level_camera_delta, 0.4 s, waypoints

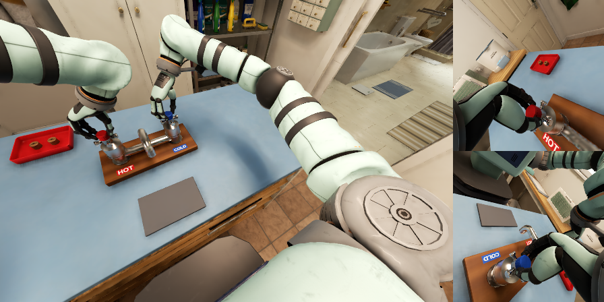R -157 322 380, 0 100 0, -51 0 -86, 20, tips 13 23 104, 21 55 105, 5 56 105. L -310 322 282, 0 100 0, 97 0 24, 20, tips 13 -22 105, 20 -54 106, 6 -55 106. Base. Camera 465, 7 79 60, 100 -8 0

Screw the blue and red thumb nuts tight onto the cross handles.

R500500501501526500485t500511497i499493498m500496498 L500500500499526500484t500489497i499506498m499507498 B500500500
